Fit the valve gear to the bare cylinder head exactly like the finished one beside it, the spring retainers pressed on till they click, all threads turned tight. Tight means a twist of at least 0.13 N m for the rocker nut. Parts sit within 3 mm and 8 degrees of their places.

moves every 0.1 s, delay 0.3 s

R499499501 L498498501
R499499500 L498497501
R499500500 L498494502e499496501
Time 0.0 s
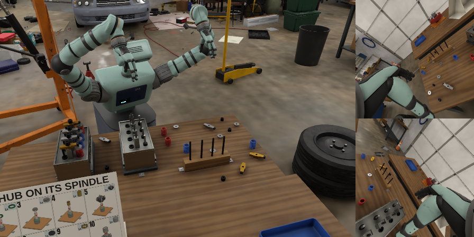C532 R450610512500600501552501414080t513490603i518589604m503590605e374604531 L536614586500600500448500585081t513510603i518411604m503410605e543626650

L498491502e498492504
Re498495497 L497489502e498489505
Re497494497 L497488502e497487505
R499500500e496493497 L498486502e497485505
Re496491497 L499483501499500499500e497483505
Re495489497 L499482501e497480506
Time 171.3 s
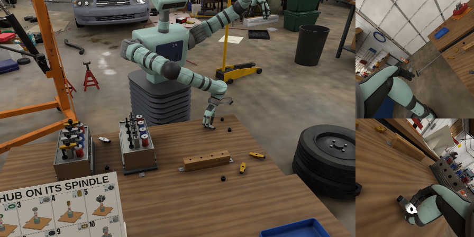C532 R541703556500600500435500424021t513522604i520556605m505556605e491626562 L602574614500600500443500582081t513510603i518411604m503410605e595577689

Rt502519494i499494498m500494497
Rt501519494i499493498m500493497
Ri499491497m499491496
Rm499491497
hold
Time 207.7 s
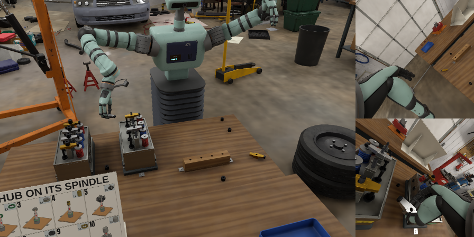C532 R418662521500600500472500404017t513523604i519553605m505553605e383594602 L605573581500600500473500596081t513510603i518411604m503410605e624577655

R537495484499483500500
R532498486500485499500
R526500490500488499500
R518500494499492500500
R511501497499495500500
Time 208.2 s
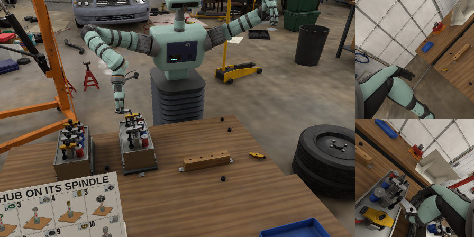C532 R438653512500600500503500400016t513523604i519553605m505553605e392590591 L605574581500600500473500596081t513510603i518411604m503410605e624577655

R505501499
R501499500500499499500
hold
hold
hold
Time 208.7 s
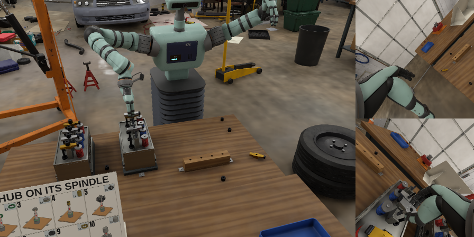C532 R447654508500600500517500401016t513523604i519553605m505553605e396590586 L605573581500600500473500596081t513510603i518411604m503410605e624577655

hold
Rt501519493i499491497m500492497
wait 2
R501500502502496501500
R503501502503492501500
R503502502502494500500
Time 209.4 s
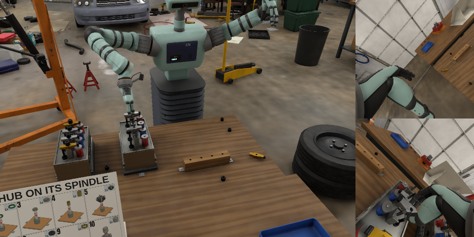C532 R447654508501600500517500402016t512524604i520553605m505553605e396590586 L605573581500600500473500596081t513510603i518411604m503410605e624577655

R501502502
R499504502
R499506501
R500509501
R500511501
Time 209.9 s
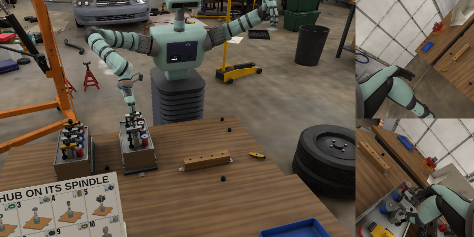C532 R448655508500600503525503403016t512524604i520553605m506553605e397591585 L605574581500600500473500596081t513510603i518411604m503410605e624577655

R500511501
R500510502
R500507502
R500504501
R500501501
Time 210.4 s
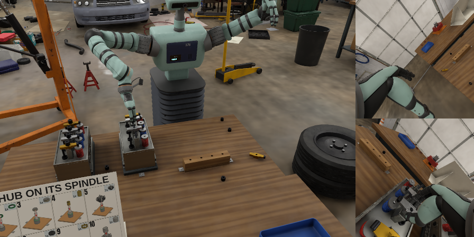C532 R448661508500600503525503403016t512524604i520553605m506553605e397592584 L605573581500600500473500596081t513510603i518411604m503410605e624577655

hold
hold
hold
hold
R499498502
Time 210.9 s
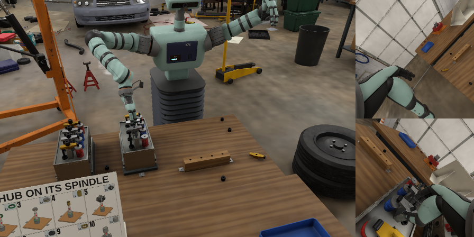C532 R448664508500600503525503403016t512524604i520553605m506553605e398593583 L605573581500600500473500596081t513510603i518411604m503410605e624577655

hold
hold
R500499502t501513496i499493498m499493497
Rt500505499i500497499m500497499
Rt500499500i500501500m500501500
Rt500499500i500501500
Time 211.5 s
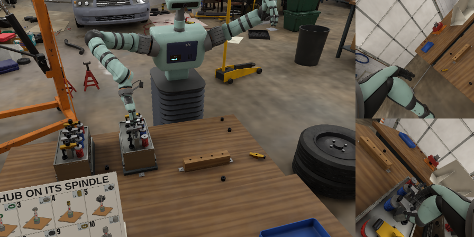C532 R448664508500600503525503403016t512524604i520553605m506553605e397593583 L605574581500600500473500596081t513510603i518411604m503410605e624577655

Rt500498500i500502500m500502500
Rt500498500i500502500m500503500
Rt500495500i500506500m500507500
Rt500496500i500505500m500507500
Rm500507500
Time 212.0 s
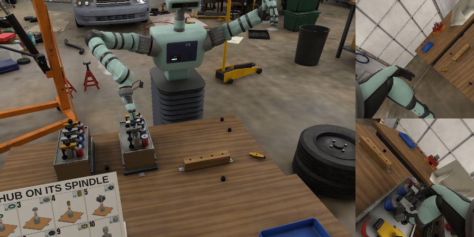C532 R448664508500600503525503403021t512522604i520556605m505555605e397593583 L605573581500600500473500596081t513510603i518411604m503410605e624577655

R500496501m500502500
R500489502499500500500m500499500
R499482502
R499479501498500500500
R500480501
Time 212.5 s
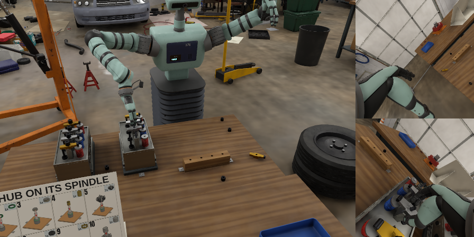C532 R448663508500600503525503403031t512518604i520561605m505563605e397593583 L605574581500600500473500596081t513510603i518411604m503410605e624577655

R500485502499500500500
R500491501
hold
hold
hold
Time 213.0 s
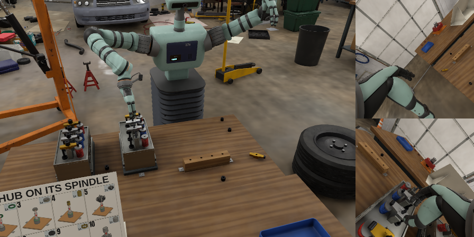C532 R448655509500600500525500403031t512518604i520561605m505561605e396591586 L605573581500600500473500596081t513510603i518411604m503410605e624577655

R500498502
B501501506
B503502516
B506503528
B509504540
B511505551
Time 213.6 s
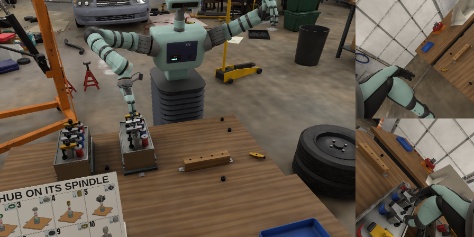C532 R449654508500600500526500403031t512518604i520561605m505561605e396591585 L606573582500600500473500596081t513510603i518411604m503410605e624577655

R502499501499500500500 B513506560
B514507567
R500497502 B515508571
R500497502500500500500 B515508574
B515508575
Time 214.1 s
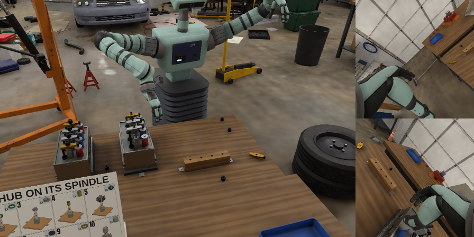C532 R481655498500600500541500409031t512518604i520561605m505561605e416591565 L623574596500600500457500590081t513510603i518411604m503410605e629577672

B515508574
B515507570
B514507564
B512506557
B510505548
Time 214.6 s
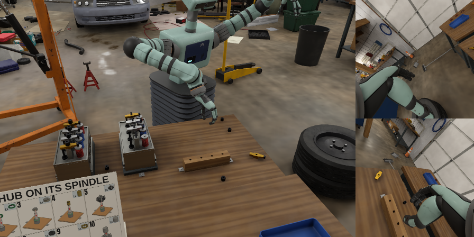C532 R537654494500600500565500424031t512518604i520561605m505561605e455591540 L646573628500600500434500575081t513510603i518411604m503410605e630577703

R498498501 B508504537
B505503525
B502501512
hold
hold
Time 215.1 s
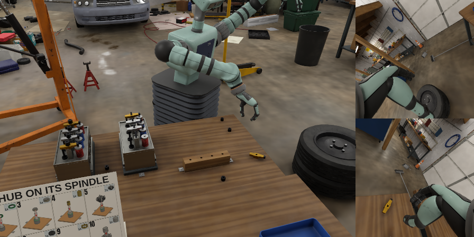C532 R577654500500600500579500439031t512518604i520561605m505561605e487591529 L656574654500600500420500560081t513510603i518411604m503410605e626577724

hold
hold
hold
hold
hold
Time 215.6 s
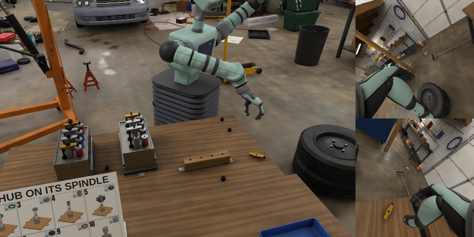C532 R580654501500600500580500441031t512518604i520561605m505561605e491591529 L656573657500600500419500558081t513510603i518411604m503410605e625577726

hold
R500502500500504500500
R501507499500508500500
R503513499500512500500
R504516499500516500500
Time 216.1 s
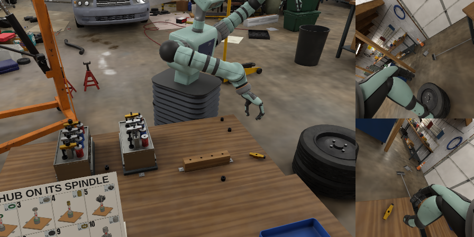C532 R580654501500600500580500441031t512518604i520561605m505561605e491591529 L657573657500600500419500558081t513510603i518411604m503410605e625577726

R504518498500518500500
R504519498500519500500
R504519498499519500500
R504519498499519500500
R504519498500519500500
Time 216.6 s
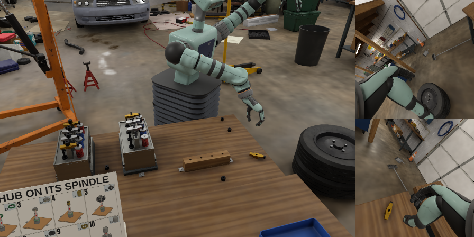C532 R582662500500600501563501422031t512518604i520561605m505561605e497593527 L657574657500600500419500558081t513510603i518411604m503410605e625577726

R504519498500519500500
R504519498500519500500
R504519498500519500500
R504519498499519500500
R503519498499519500500
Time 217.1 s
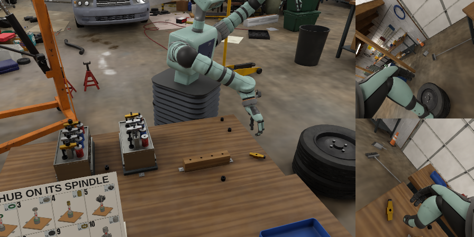C532 R585674498500600500531500405031t512518604i520561605m505561605e510597527 L657573657500600500419500558081t513510603i518411604m503410605e625577726

R504519498500518500500
R504519498500518500500
R504519498500519500500
R504518498500518500500
R503515498499515500500
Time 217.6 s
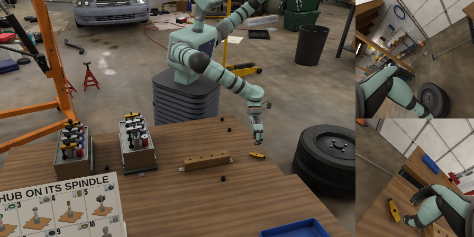C532 R588685497500600500495500400031t512518604i520561605m505561605e524604528 L657573657500600500419500558081t513510603i518411604m503410605e625577726

R502512499499512499500
R501508499500509499500
R500504500500506500500
hold
R499499500
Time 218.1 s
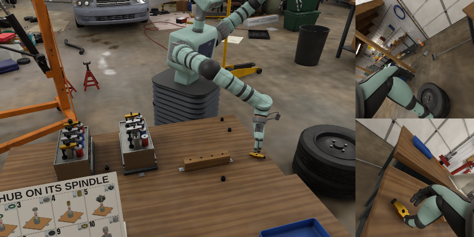C532 R590695496500600500464500407031t512518604i520561605m505561605e535614532 L657574657500600500419500558081t513510603i518411604m503410605e625577726

hold
hold
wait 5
R498506499
R498513498500499500500
R498512499
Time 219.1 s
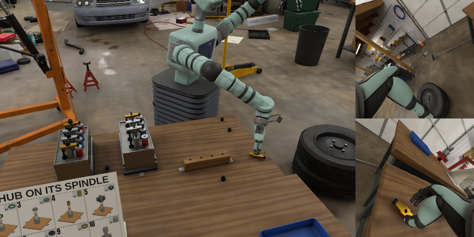C532 R590697495500600500459500409031t512518604i520561605m505561605e537615533 L657574657500600500419500558081t513510603i518411604m503410605e625577726

R499509500t500502500i500497500m500498500
R499505500t500504500i500495500m500496500
Ri500495500m500496500
Rt500503500i500495500m500496500
Rt500503500i500495500m500496500
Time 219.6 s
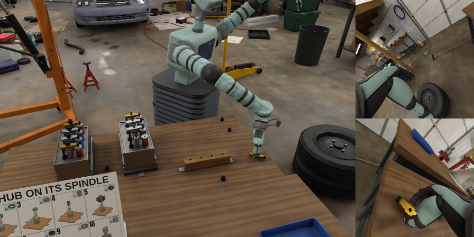C532 R590702495500600500460500408030t512518604i520560605m505561605e537620534 L657574657500600500419500558081t513510603i518411604m503410605e625577726

Ri500495500m500496500
Rt500498500i500499500m500496500
Rm500495500
Rt501504499i499497499m500499499
Rt501513497i499493498m500498498
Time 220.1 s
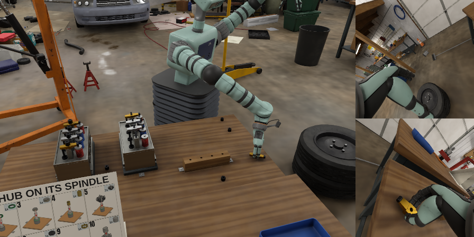C532 R590703495500600500460500408020t512522604i520554606m505555605e537620534 L657573657500600500419500558081t513510603i518411604m503410605e625577726

Rt502520495i498490497m500495497
Rt502519495m499493497
Ri498490497
hold
R499498500i499489496
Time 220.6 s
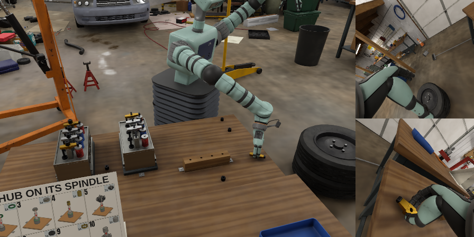C532 R590703495500600500460500408017t512523604i520552605m506553604e537620534 L657574657500600500419500558081t513510603i518411604m503410605e625577726

R499492500
R499484501
R499476501
R499471501
R498472500
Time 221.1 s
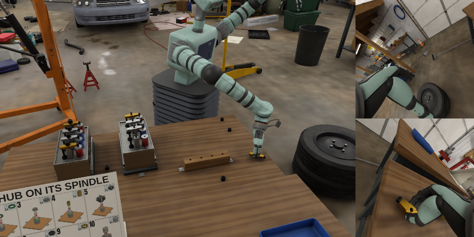C532 R590702494500600500460500408017t512523604i520552605m505553604e537619534 L657574657500600500419500558081t513510603i518411604m503410605e625577726

R499476500
R499483500500500500500
R499489501
R499494501
hold
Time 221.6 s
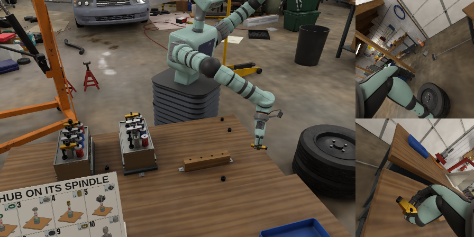C532 R590689495500600500460500408017t512523604i520552605m505553604e535610532 L657573657500600500419500558081t513510603i518411604m503410605e625577726

hold
B500499499
B501493491
B502482476
R497500497 B503469459
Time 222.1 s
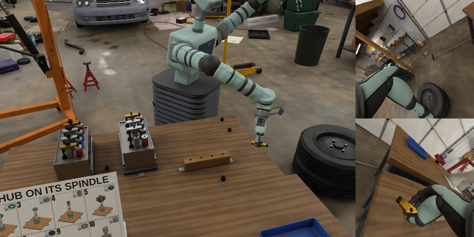C532 R590686495500600500460500408017t512523604i520552605m505553604e534608532 L657574657500600500419500558081t513510603i518411604m503410605e625577726

B503459446
B504453438
B504451435
B504453438
B503459446
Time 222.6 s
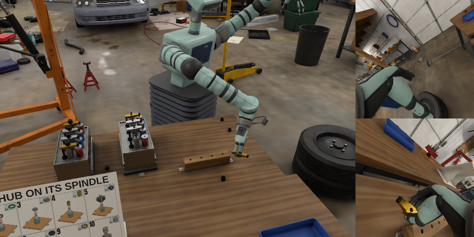C532 R559687473500600500448500415017t512523604i520552605m505553604e513609521 L648574624500600500427500569081t513510603i518411604m503410605e625576702

B502469459
B501481474
hold
hold
hold
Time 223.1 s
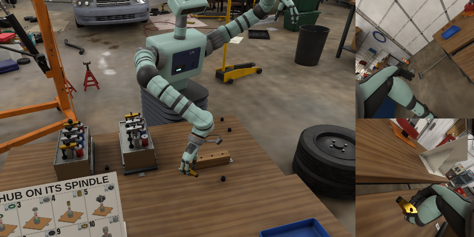C532 R508687450501600500432501427017t512523604i520552605m505553604e470608505 L624573580501600500443500582081t513510603i518411604m503410605e619577659

Rt501518494m500494498
hold
hold
hold
hold
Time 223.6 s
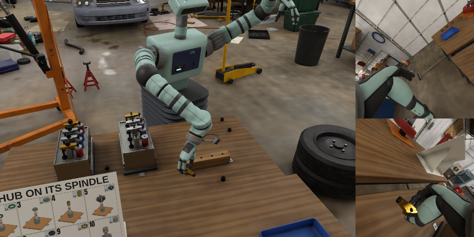C532 R507686451500600500431500427017t512523604i520552605m505553605e467608505 L626574580500600499443500582081t513510603i518411604m503410605e618577656

hold
R494493505500497500500
R486487509500493500500
R477480513500489500500
R471474517500485500500t504517494m500493497
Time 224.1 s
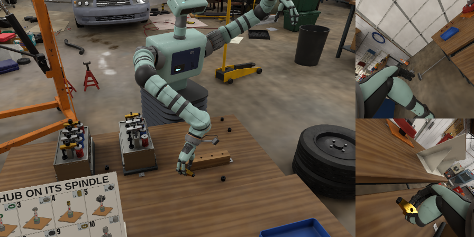C532 R507686450500600500432500427016t511523604i520552605m505553605e467608505 L625574580500600500443500582081t513510603i518411604m503410605e618577656

R468472520500483500500
R468470520500483500500
R467470520501483501500
R467470521501482501500
R467470521501482500500
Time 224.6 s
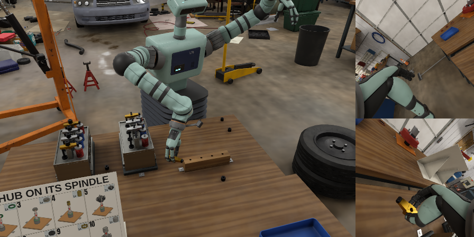C532 R493674459500600499452499412017t512523604i520552605m506553605e446596507 L625573580500600500443500582081t513510603i518411604m503410605e618577656

R466470520501482500500
R466471520500482501500
R466474520500483501500
R468481520500483500500
R469489519500483500500
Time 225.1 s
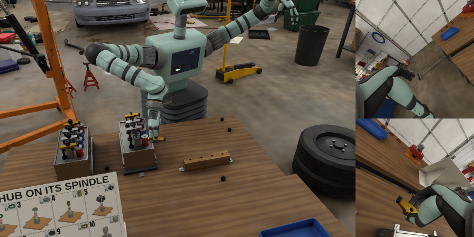C532 R475658470500600500485500401017t512523604i520552605m506553605e416590521 L625573580500600500443500582081t513510603i518411604m503410605e618577656

R473494516500486501500
R478498513501489501500
R486502509501492500500
R492503505500496500500
R496501503
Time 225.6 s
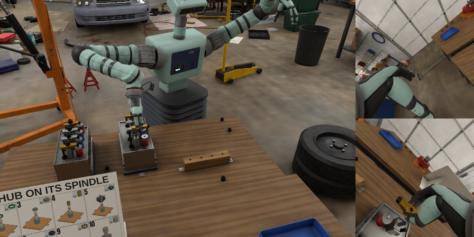C532 R459652480500600499514499401017t512523604i520552605m506553605e394599542 L624573580500600500443500582081t513510603i518411604m503410605e618577656

hold
hold
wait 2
R500499501500499500500
hold
R500498501500500500500
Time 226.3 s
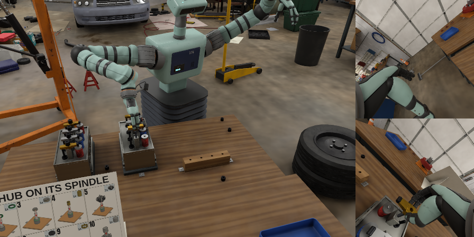C532 R456653481500600500520500402017t512523604i520552605m506553605e391601548 L625573580500600500443500582081t513510603i518411604m503410605e618577655

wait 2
R499501501500501500500
R498504502500502500500
R498503502500502500500
R499502501e500504498
R500504501e500503498
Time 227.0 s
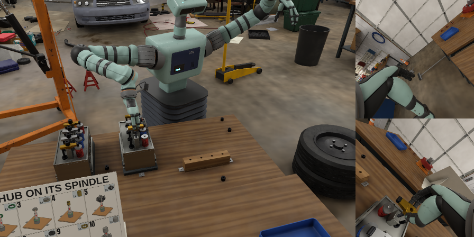C532 R456654481500600500520500402017t512523604i520552605m506553605e391601548 L625573580500600500443500582081t513510603i518411604m503410605e618577656

R500506501
R500509501
R500511501
R500511501t504517495i498489496
R500510501
